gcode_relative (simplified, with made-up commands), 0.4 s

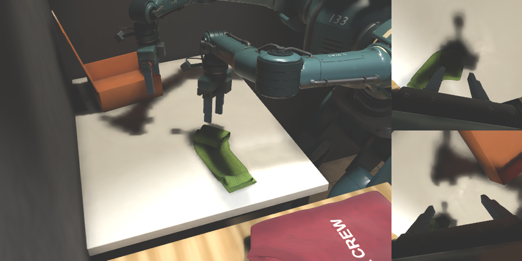R 549 -193 139, 0 0 -100, -33 -94 0, 110. L 412 -45 76, 11 11 -99, -73 -67 -15, 54. Base. Camera 686 856 715, -19 -78 -59, -96 28 -6

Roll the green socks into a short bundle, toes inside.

T2 G91 G1 X-0.4 Y-4.8 Z-48.5 A0.1 B0.0 C-3.3 S54.4
